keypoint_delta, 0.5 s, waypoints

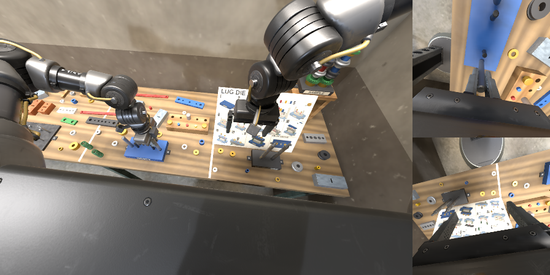R 134 403 246, 0 100 0, -99 0 12, 110. L -241 583 296, 4 100 0, 12 0 99, 15. Base. Camera 701, 0 88 48, 100 0 0

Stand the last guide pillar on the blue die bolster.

R500500500 L501505501497499485501499514
